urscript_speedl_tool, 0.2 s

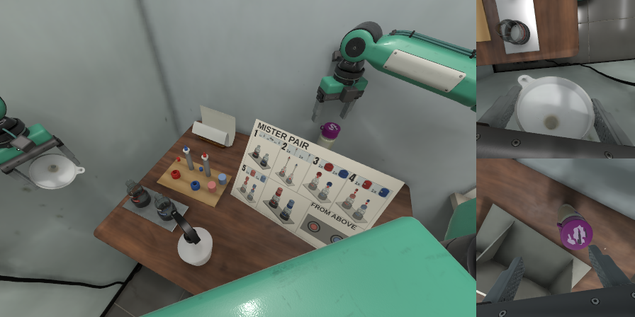R 283 384 501, 0 100 -1, 98 0 18, 85. L -485 426 315, 7 100 -2, -65 3 -76, 90. Base. Head -18 49. Camera 667, 0 76 65, 100 0 0

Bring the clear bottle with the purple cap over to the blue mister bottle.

speedl(in_tool([0.026, 0.158, 0.044, 0.02, 0.04, 0.05]), a=5) # right
rq_move(58) # right
speedl(in_tool([0.000, 0.000, 0.000, 0.00, 0.00, 0.00]), a=5) # left
rq_move(50) # left
set_base([0.000, 0.000, 0.00])
set_head([0.00, 0.00])
